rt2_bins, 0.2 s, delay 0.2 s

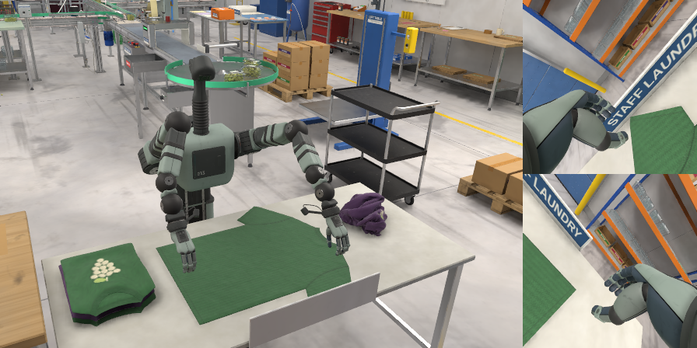R 565 -260 1003, 0 0 -100, 100 1 0, 38, tips 12 15 104, 18 65 105, 3 65 105, -10 65 102. L 684 238 981, -1 1 -100, -100 0 1, 37, tips 12 -15 104, 18 -65 105, 3 -65 105, -10 -65 102. Base. Camera 1761 -671 1925, -79 44 -43, 48 88 2

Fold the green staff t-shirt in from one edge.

0 138 135 97 128 128 128 136 128 128 128 128 128 128 128 128 128 128 128 128 136 134 100 128 128 128 136 128 128 128 128 128 128 128 128 128 128 128 128 128 128 128
